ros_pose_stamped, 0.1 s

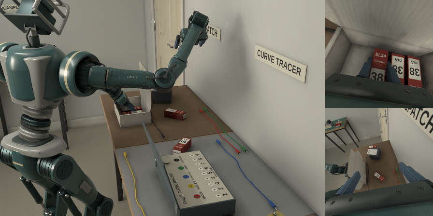R 549 -433 406, 56 53 -64, 69 -72 1, 110. L 505 -128 35, 46 -46 -77, -71 -71 0, 37. Base. Camera -961 -1182 785, 79 48 -38, 50 -86 -3
right_pose: {position: {x: 0.5489, y: -0.4326, z: 0.4062}, orientation: {x: -0.840, y: -0.338, z: -0.395, w: 0.156}}
right_gripper: {position: 0.1100}
left_pose: {position: {x: 0.5047, y: -0.1278, z: 0.0349}, orientation: {x: 0.868, y: -0.360, z: 0.317, w: 0.131}}
left_gripper: {position: 0.0374}
base: {forward: 0.0000, left: 0.0000, turn_left: 0.000}

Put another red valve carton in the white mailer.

right_pose: {position: {x: 0.5489, y: -0.4327, z: 0.4060}, orientation: {x: -0.840, y: -0.338, z: -0.395, w: 0.156}}
left_pose: {position: {x: 0.5039, y: -0.1274, z: 0.0333}, orientation: {x: 0.868, y: -0.360, z: 0.316, w: 0.131}}
left_gripper: {position: 0.0524}
base: {forward: -0.0001, left: -0.0001, turn_left: 0.000}
